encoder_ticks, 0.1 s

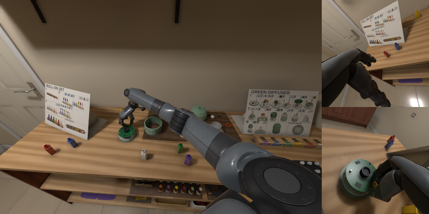R joints 66 20 -43 42 90 -75 -68, 684 -55 61, -1 0 -100, 1 100 0, 19, tips 17 29 124, 25 64 124, 6 64 124, -13 40 67. L joints -6 57 37 135 67 -99 20, 427 428 291, -1 1 -100, -100 0 1, 96, tips 17 13 122, 29 -106 123, 6 -107 125, -18 -107 121. Torso joints 704. Base. Head -25 38. Camera 128 -36 612, 71 -34 -62, -43 -90 0
2801,2275,1557,2522,3073,1194,1276,19,17,29,124,25,64,124,6,64,124,-13,40,67,1981,2697,2468,3581,2805,919,2272,96,17,13,122,29,-106,123,6,-107,125,-18,-107,121,704,0,0,2048,1761,2483

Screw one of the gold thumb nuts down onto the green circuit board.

2802,2275,1557,2522,3073,1194,1276,9,17,34,124,25,61,124,6,60,124,-13,41,66,1981,2697,2468,3581,2805,919,2272,96,17,13,122,29,-106,123,6,-107,125,-18,-107,121,704,0,0,2048,1763,2483
